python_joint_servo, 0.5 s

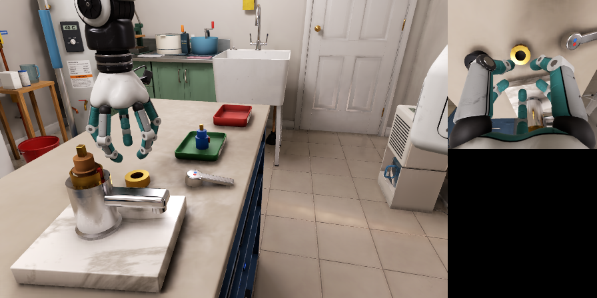R joints -21 47 89 0 43 -126, 617 213 96, 1 0 -100, -84 54 -1, 55, tips 0 -35 146, 34 -11 147, 21 29 147, -21 29 147, -34 -11 147. Torso joints 758. Base. Camera 150 504 333, 56 -71 -43, -79 -61 -1
arm.servo_j([-0.366, 0.826, 1.558, -0.004, 0.750, -2.197])
arm.gripper.move(0.055)
arm.move_thumb(0.000, -0.035, 0.146)
arm.move_index(0.034, -0.011, 0.147)
arm.move_middle(0.021, 0.029, 0.147)
arm.move_ring(-0.021, 0.029, 0.147)
arm.move_little(-0.034, -0.011, 0.147)
torso.move(0.758)
base.move(0.000, 0.000, 0.000)

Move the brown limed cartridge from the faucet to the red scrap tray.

arm.servo_j([-0.507, 0.654, 1.622, -0.005, 0.865, -1.865])
arm.move_thumb(0.000, -0.036, 0.146)
arm.move_index(0.034, -0.011, 0.146)
arm.move_middle(0.022, 0.029, 0.147)
arm.move_ring(-0.020, 0.029, 0.147)
